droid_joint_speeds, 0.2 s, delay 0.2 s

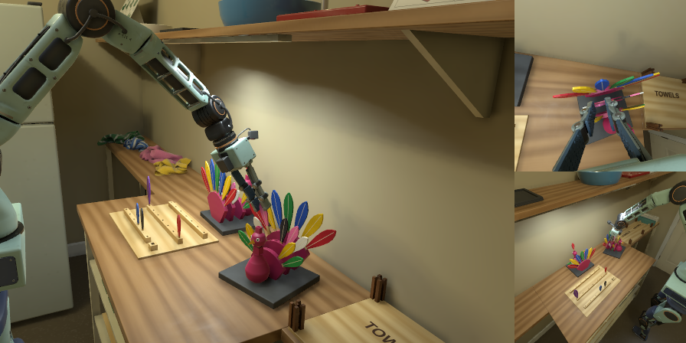R joints -1 34 6 99 -41 28 18, 662 -4 1050, 44 -20 -87, 28 -89 35, 23. Torso joints 449. Base. Camera 138 -910 1436, 47 84 -27, 87 -48 3

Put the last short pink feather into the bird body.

[-0.01, 0.04, -0.03, 0.01, -0.03, -0.05, 0.03, 1.00, 0.000, 0.000, 0.000, 0.00]
